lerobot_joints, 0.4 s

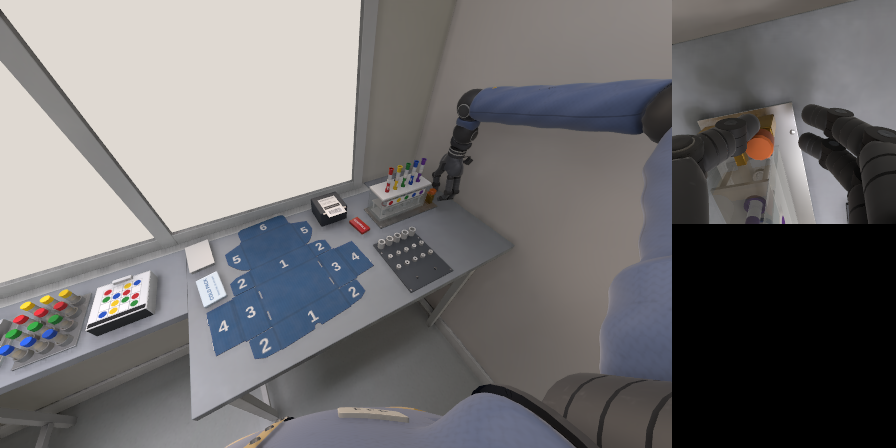R joints 107 52 -123 77 -73 14 -68, 850 -575 76, 1 0 -100, -100 -5 -1, 39, tips 0 -35 178, 15 26 178, -15 26 178. Torso joints 749. Base. Camera 140 -20 667, 70 -10 -71, -14 -99 0
{"j1.pos": 107.5, "j2.pos": 51.9, "j3.pos": -123.1, "j4.pos": 77.5, "j5.pos": -72.6, "j6.pos": 14.0, "j7.pos": -68.2, "grip.pos": 26, "thumb_x.pos": 0.0, "thumb_y.pos": -35.4, "thumb_z.pos": 178.4, "index_x.pos": 15.2, "index_y.pos": 26.1, "index_z.pos": 178.2, "middle_x.pos": -15.2, "middle_y.pos": 25.9, "middle_z.pos": 178.0, "t1.pos": 748.6, "forward.pos": 0.0, "left.pos": 0.0, "turn_left.pos": 0.0}

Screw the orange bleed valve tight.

{"j1.pos": 106.6, "j2.pos": 49.0, "j3.pos": -124.4, "j4.pos": 71.8, "j5.pos": -72.1, "j6.pos": 16.6, "j7.pos": -70.8, "grip.pos": 17, "thumb_x.pos": 0.0, "thumb_y.pos": -23.8, "thumb_z.pos": 175.6, "index_x.pos": 15.2, "index_y.pos": 25.7, "index_z.pos": 178.0, "middle_x.pos": -15.2, "middle_y.pos": 25.4, "middle_z.pos": 178.2, "t1.pos": 749.8, "forward.pos": 0.0, "left.pos": 0.0, "turn_left.pos": 0.0}
